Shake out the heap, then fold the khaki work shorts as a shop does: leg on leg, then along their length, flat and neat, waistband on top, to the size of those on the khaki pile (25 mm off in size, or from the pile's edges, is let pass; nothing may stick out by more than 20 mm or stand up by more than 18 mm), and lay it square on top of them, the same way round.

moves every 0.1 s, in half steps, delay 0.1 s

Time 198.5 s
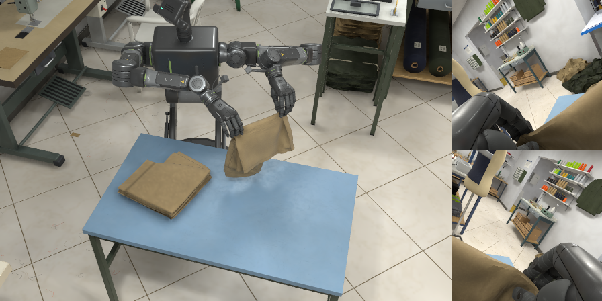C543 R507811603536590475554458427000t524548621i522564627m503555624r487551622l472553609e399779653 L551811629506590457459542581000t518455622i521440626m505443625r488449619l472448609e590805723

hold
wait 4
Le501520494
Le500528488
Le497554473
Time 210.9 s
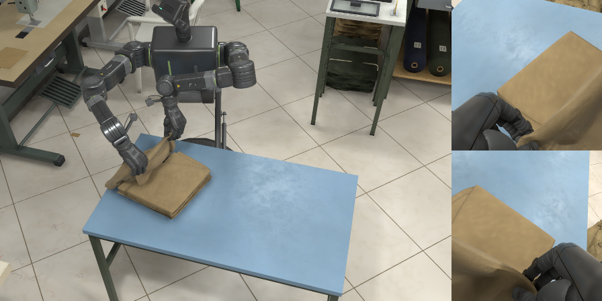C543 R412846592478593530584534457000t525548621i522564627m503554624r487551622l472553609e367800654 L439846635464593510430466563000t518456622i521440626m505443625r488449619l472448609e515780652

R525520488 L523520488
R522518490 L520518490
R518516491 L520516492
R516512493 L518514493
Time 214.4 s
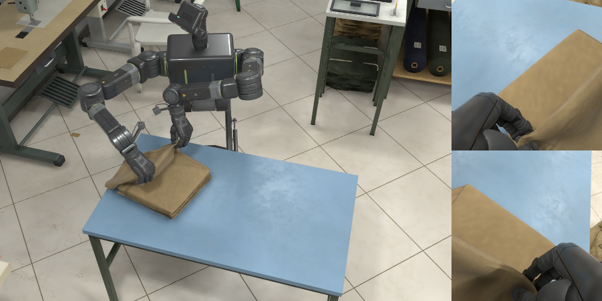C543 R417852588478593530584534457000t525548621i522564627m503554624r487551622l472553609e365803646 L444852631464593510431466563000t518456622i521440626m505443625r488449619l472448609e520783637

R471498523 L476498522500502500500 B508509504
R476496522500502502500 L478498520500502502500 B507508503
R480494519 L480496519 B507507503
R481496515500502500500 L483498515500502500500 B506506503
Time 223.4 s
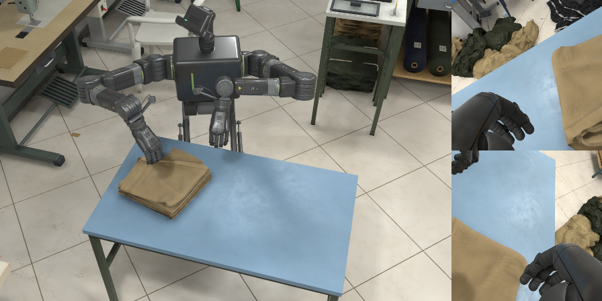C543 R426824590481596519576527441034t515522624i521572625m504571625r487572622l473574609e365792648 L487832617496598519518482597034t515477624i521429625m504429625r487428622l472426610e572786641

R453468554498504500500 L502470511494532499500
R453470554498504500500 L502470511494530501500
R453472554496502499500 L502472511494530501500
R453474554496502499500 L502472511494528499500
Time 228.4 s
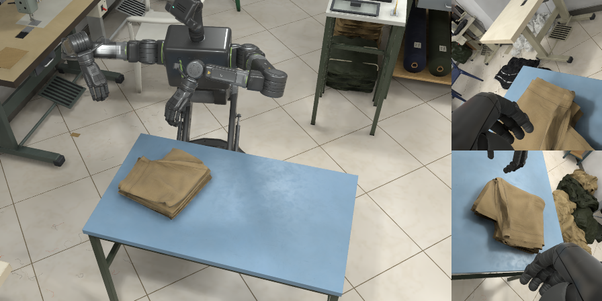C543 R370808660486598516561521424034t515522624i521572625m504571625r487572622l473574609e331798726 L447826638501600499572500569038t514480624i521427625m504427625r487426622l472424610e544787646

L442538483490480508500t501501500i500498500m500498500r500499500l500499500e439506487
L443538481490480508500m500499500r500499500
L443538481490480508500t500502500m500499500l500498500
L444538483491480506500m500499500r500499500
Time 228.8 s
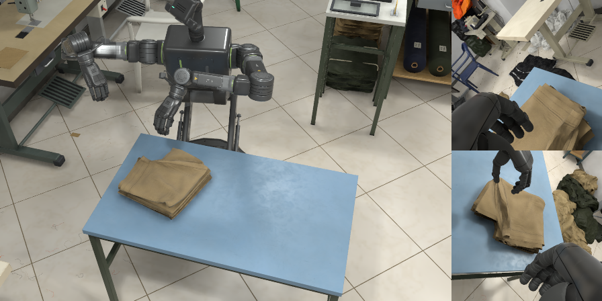C543 R370808660486598516561521424034t515522624i521572625m504571625r487572622l473574609e331798726 L435834634497600493562508578040t515480624i521425625m504425625r487425622l472423610e532789643

L444536483493482507500t500502500i500499500r500499500
L448534484493482507500
L452532485493484507500i500499500m500499500r500499500l501499500
L456528488491484506500
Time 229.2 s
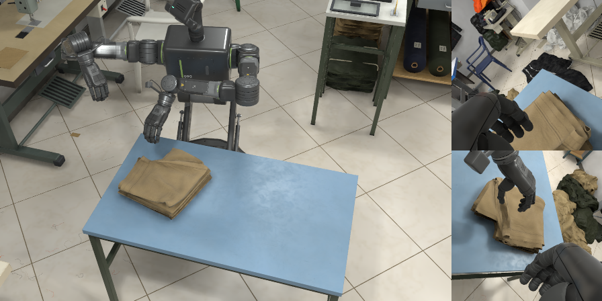C543 R370808660486598516561521424034t515522624i521572625m504571625r487572622l473574609e331798726 L423841630494599487551514585043t515482624i521424625m504424625r487424622l472422610e519793642

L459526488493486507500t500501500i500499500m500499500r500499500
L465522489493488505500
L473518491495490505500
L485510495
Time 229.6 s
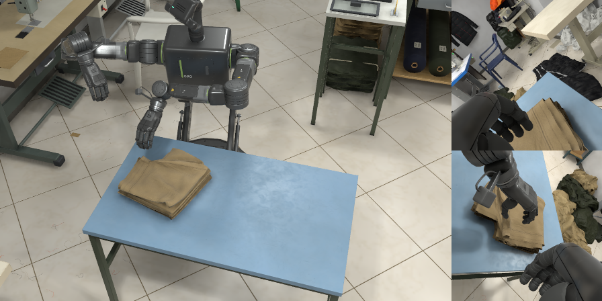C543 R370808660486598516561521424034t515522624i521572625m504571625r487572622l473574609e331798726 L415847627492598482542520589045t515483624i521424625m504423625r487423622l473421610e509798642

hold
L502498502
hold
hold
L500508502r500499500l500499500e494520499
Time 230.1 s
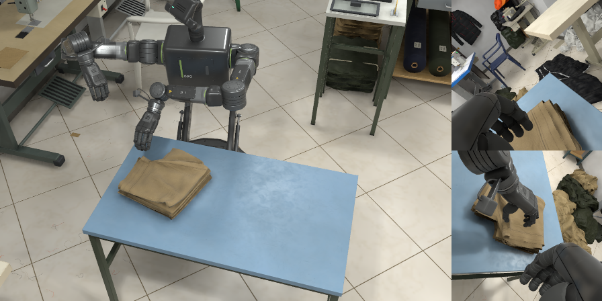C543 R370808660486598516561521424034t515522624i521572625m504571625r487572622l473574609e331798726 L413848626491598481540521589045t515483624i521423625m504423625r487423622l473421610e506799643

L497518504t500501500i500499500m500499500e492536499
L495526503e492548499
L495528503t500502500i500498500m500498500r500499500l500499500e490550500
L493536503e489544502
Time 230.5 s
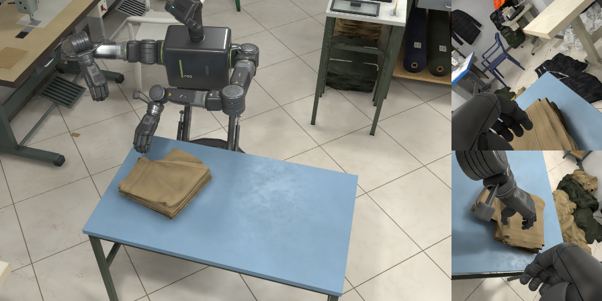C543 R370808660486598516561521424034t515522624i521572625m504571625r487572622l473574609e331798726 L412852627491598481540521589046t515484624i521423625m504423625r487422622l473420610e505805642

L493540503r500498500l500498500e489536504
L496542501t500501500e491542504
L497542504500500500500e493554505
L499544504e495552507
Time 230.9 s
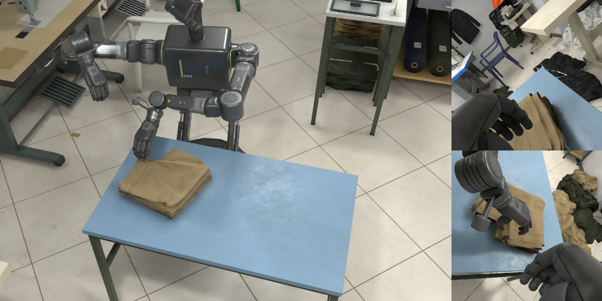C543 R370808660486598516561521424034t515522624i521572625m504571625r487572622l473574609e331798726 L411860627491598481540521589049t515485624i521422625m504421625r487421622l473418610e504813643

L500540502e495548507
L500538502e496548509
L502536502e497544507
L502528502e499526508
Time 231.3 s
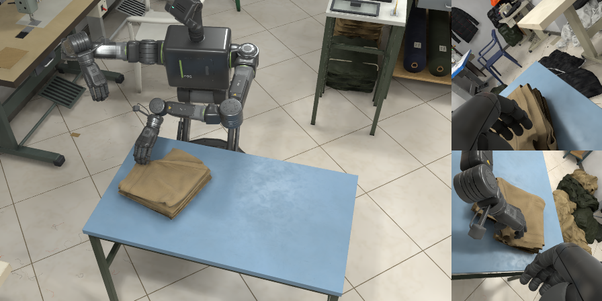C543 R370808660486598516561521424034t515522624i521572625m504571625r487572622l473574609e331798726 L410869627492598481540520589049t515485624i521422625m504421625r487420622l473418610e504823644

L504524503t500497500i500502500m500502500r500503500l500501500
L502512502t501493500i499503500r500507500l500507500
L504508503t501484498i499508499m500505499
L504506503t503472493i499515497m500508498r500505500l500506500
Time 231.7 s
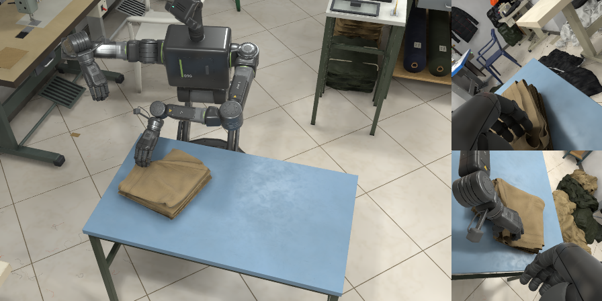C543 R370808661486598516561521424034t515522624i521572625m504571625r487572622l473574609e331798726 L410872628491598481541521589043t514481624i521424625m504423625r487425622l473422610e504827645

Lt503469490i500517496m501511497r500504500l500504500
L504498503t503471488i500518495m501512497r500505500l500506500
L505496507t502484493i500513497m500510498r500507500l500507500
Lt501489496i500512497m500508499r500507500l500507500
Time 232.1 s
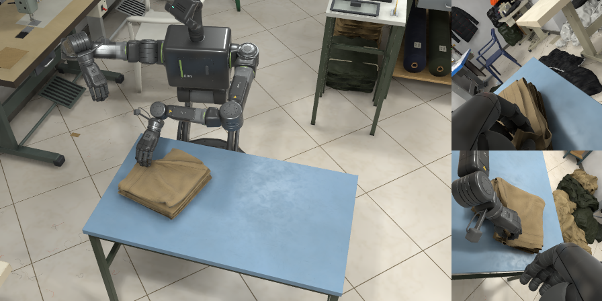C543 R370808660486598516561521424034t515522624i521572625m504571625r487572622l473574609e331798726 L411873627492598481540521589002t517452617i521437622m505434623r487431622l473429610e504828645

L503498505t502486494i499515496m500507499r500506500l500505500
L503498505t502485493i499516495m500508499r500505500l500505500
Lt502482490i499519494m500509498r500505500l500504500
L505500505t503479488i499521492m500510497l500504500
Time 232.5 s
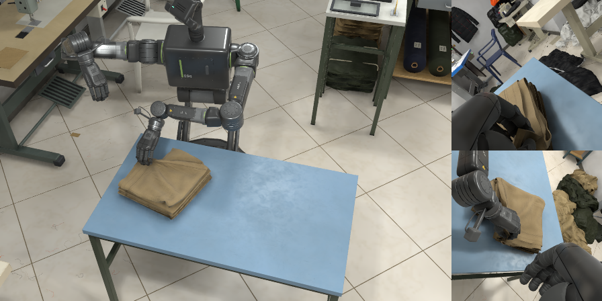C543 R370808660486598516561521424034t515522624i521572625m504571625r487572622l473574609e331798726 L411873628491598481541521589000t517452618i521438624m504438623r487438622l472436610e504828645

L505500505t503478487i499522492m501510497r500504500l500504500
L505500505t503476485i500523491m501510496
L505500505t504475485m501510496r500503500
Li499524490m500511496r500503500l500502500
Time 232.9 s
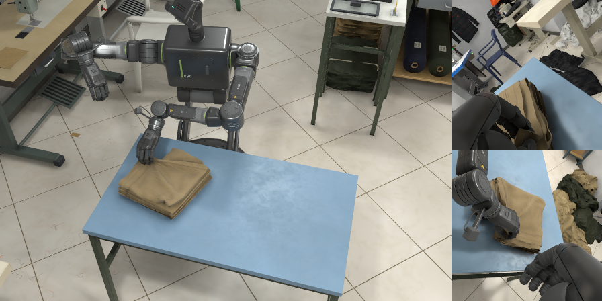C543 R370808660486598516561521424034t515522624i521572625m504571625r487572622l473574609e331798726 L411873629491598481541521589000t518452618i525440625m505440624r487442622l472440610e504828645

L503500505t504477486i493517492m500512496r500503500l500503500
hold
Lt504477485i494517492m501513495r501503499
Lt505477485i495519491m501514495l500502499
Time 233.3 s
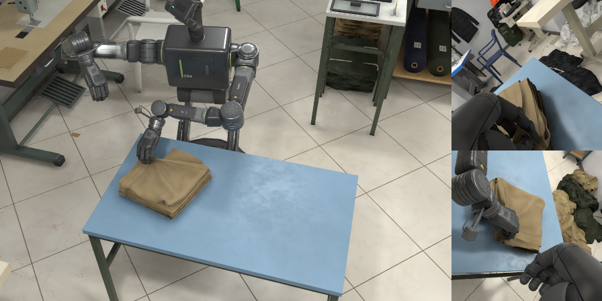C543 R370808660486598516561521424034t515522624i521572625m504571625r487572622l473574609e331798726 L411873629491598481541521589000t515448618i524444624m503440624r487444622l472443610e505828645

hold
Lr500502500
Lt505476485m502514495r500502500
Li493517492r500502500
L504498503
L506494503t505475484m501515494r500502499l500501500
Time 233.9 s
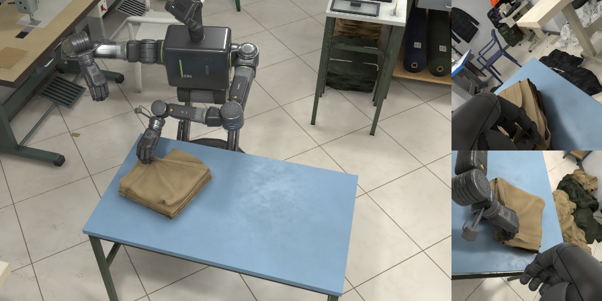C543 R370808660486598516561521424034t515522624i521572625m504571625r487572622l473574609e331798726 L412873629491598481541521589000t516448618i527447624m504440625r488446622l472445609e505828645

L506488503i492517492r500503499
L507482503m501516494l500502500
L509480504t505474483i493518491
L514482503i495520490r500502500
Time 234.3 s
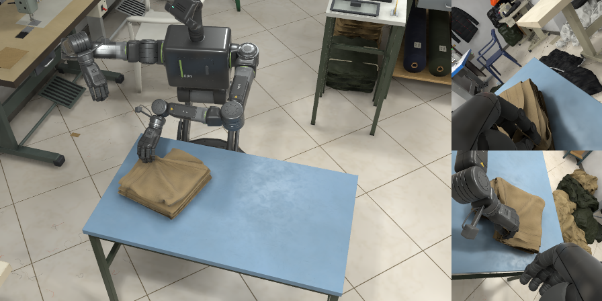C543 R370808660486598516562521424034t515522624i521572625m504571625r487572622l473574609e331798726 L412871629491598481541521589000t515448619i524446624m503440626r487448622l472446609e505827645

L516486501i496521489m502517492
L518488499i498522489l500501500
L519490497
L516492499
